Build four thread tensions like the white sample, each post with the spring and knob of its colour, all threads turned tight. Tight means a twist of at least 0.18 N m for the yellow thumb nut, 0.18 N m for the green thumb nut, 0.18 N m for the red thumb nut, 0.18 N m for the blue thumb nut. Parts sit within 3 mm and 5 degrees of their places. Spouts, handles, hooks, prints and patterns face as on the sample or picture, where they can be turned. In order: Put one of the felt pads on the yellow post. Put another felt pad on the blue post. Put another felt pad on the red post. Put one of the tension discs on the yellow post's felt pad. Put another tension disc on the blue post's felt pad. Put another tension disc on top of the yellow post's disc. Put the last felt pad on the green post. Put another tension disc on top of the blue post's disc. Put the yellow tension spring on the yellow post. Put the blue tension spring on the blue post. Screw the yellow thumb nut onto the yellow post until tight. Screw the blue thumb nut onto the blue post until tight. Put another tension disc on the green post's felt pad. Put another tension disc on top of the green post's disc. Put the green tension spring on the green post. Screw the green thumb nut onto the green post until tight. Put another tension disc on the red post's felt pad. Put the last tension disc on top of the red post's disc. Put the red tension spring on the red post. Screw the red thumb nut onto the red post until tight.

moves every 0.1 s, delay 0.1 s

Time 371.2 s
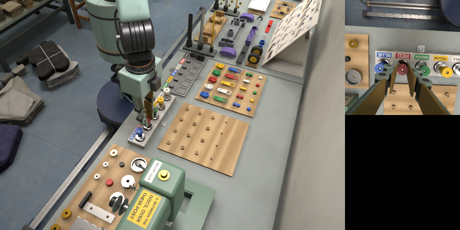C550 R476684400500600500536500593024e462496455

hold
hold
R500500500500500500500
R500500500500506500500
R500500500500512500500
R500500500500510500500
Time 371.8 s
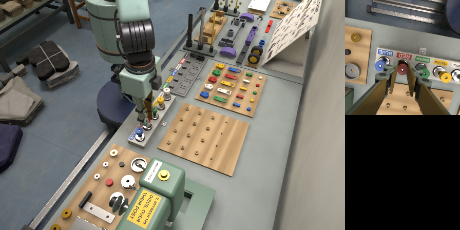C550 R477684400500600500540500592024e462496455

hold
hold
R500500500500502500513
hold
hold
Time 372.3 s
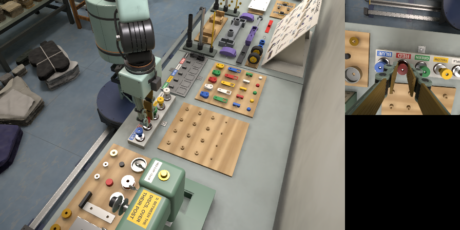C550 R477684400500600500545500589028e462496455

hold
R500497500
R500479500
R500459500
R500446501
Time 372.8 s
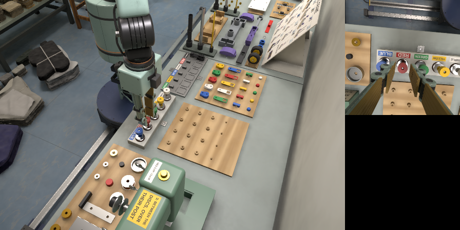C550 R477679400500600500546500589038e462494457

R500447500
R500457500
R500471500
R500487499
hold
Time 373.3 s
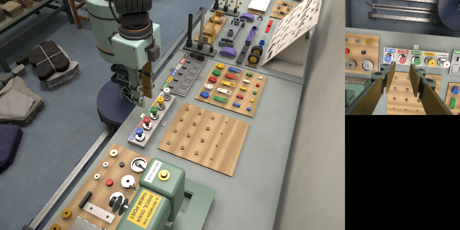C550 R477656400500600499546501589038e458479471

hold
hold
hold
hold
hold
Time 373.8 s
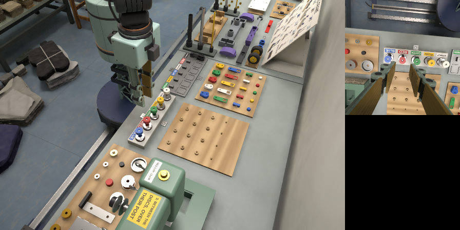C550 R476656400500600500546500589038e458479472

hold
hold
hold
hold
hold
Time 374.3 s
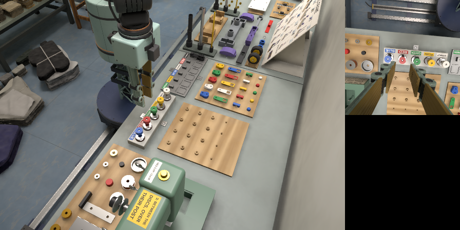C550 R476656400500600500546500589038e458479472

done
